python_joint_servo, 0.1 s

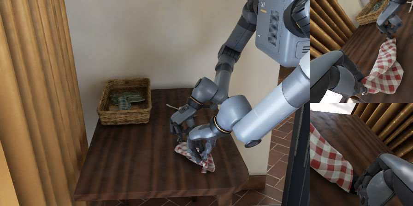R joints 16 34 -70 107 -9 -63 69, 426 -13 21, 1 0 -100, 97 25 1, 0, tips 24 44 81, 24 47 124, 6 43 75, -13 40 67. L joints 54 95 -109 121 -47 -5 122, 385 236 103, -2 -7 -100, -80 59 -3, 0, tips 13 -40 124, 23 -46 123, 6 -52 126, -13 -48 121. Torso joints 723. Base. Camera 538 1063 648, -1 -92 -40, -100 3 -4
right.servo_j([0.277, 0.592, -1.224, 1.871, -0.159, -1.095, 1.207])
right.gripper.move(0.000)
right.move_thumb(0.024, 0.044, 0.081)
right.move_index(0.024, 0.047, 0.124)
right.move_middle(0.006, 0.043, 0.075)
right.move_ring(-0.013, 0.040, 0.067)
left.servo_j([0.950, 1.658, -1.908, 2.105, -0.826, -0.091, 2.136])
left.gripper.move(0.000)
left.move_thumb(0.013, -0.040, 0.124)
left.move_index(0.023, -0.046, 0.123)
left.move_middle(0.006, -0.052, 0.126)
left.move_ring(-0.013, -0.048, 0.121)
torso.move(0.723)
base.move(0.000, 0.000, 0.000)

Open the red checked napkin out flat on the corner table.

right.servo_j([0.263, 0.626, -1.214, 1.893, -0.156, -1.080, 1.203])
right.move_index(0.023, 0.047, 0.124)
right.move_middle(0.006, 0.044, 0.076)
right.move_ring(-0.013, 0.041, 0.067)
left.servo_j([0.952, 1.658, -1.910, 2.106, -0.825, -0.091, 2.135])
left.move_thumb(0.021, -0.074, 0.107)
left.move_index(0.022, -0.030, 0.115)
left.move_middle(0.006, -0.038, 0.120)
